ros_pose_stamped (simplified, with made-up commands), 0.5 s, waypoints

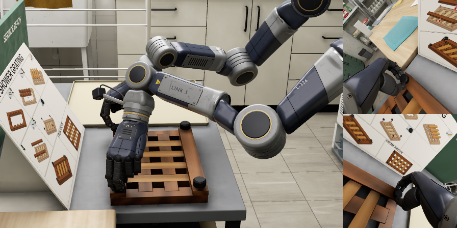R 606 -151 930, 0 0 -100, 100 -7 0, 20, tips 10 30 123, 24 63 125, 6 66 125, -10 43 56, -22 42 50. L 601 153 933, 0 0 -100, -37 -93 0, 18, tips 14 -30 124, 23 -66 125, 6 -59 125, -10 -43 56, -22 -42 51. Base. Camera 580 1158 1545, -8 -91 -41, -100 8 2
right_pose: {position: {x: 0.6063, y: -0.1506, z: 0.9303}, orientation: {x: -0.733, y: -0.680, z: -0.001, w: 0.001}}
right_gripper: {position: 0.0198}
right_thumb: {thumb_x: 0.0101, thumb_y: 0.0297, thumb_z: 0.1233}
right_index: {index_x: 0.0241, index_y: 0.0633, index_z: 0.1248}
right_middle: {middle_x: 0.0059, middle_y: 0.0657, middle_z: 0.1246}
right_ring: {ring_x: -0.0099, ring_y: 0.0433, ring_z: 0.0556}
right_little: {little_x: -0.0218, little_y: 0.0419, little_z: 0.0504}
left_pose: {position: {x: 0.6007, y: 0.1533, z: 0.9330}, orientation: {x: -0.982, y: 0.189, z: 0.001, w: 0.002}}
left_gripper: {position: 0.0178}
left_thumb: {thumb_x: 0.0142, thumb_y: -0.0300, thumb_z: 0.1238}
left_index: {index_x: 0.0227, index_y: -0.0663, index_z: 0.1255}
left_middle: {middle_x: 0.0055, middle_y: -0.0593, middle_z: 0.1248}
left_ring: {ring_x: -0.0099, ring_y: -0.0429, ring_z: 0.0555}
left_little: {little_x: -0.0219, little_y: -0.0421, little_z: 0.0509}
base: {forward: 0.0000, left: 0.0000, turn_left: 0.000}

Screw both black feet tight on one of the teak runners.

right_pose: {position: {x: 0.6062, y: -0.1525, z: 0.9305}, orientation: {x: -0.756, y: -0.655, z: 0.002, w: 0.000}}
right_gripper: {position: 0.0050}
right_thumb: {thumb_x: 0.0260, thumb_y: 0.0667, thumb_z: 0.1053}
right_index: {index_x: 0.0211, index_y: 0.0453, index_z: 0.1178}
right_middle: {middle_x: 0.0057, middle_y: 0.0474, middle_z: 0.1163}
right_ring: {ring_x: -0.0101, ring_y: 0.0436, ring_z: 0.0555}
right_little: {little_x: -0.0211, little_y: 0.0410, little_z: 0.0511}
left_pose: {position: {x: 0.6011, y: 0.1542, z: 0.9324}, orientation: {x: -0.982, y: 0.189, z: 0.001, w: 0.001}}
left_gripper: {position: 0.0030}
left_thumb: {thumb_x: 0.0194, thumb_y: -0.0670, thumb_z: 0.1059}
left_index: {index_x: 0.0199, index_y: -0.0418, index_z: 0.1156}
left_middle: {middle_x: 0.0056, middle_y: -0.0501, middle_z: 0.1207}
left_ring: {ring_x: -0.0100, ring_y: -0.0431, ring_z: 0.0552}
left_little: {little_x: -0.0215, little_y: -0.0421, little_z: 0.0509}
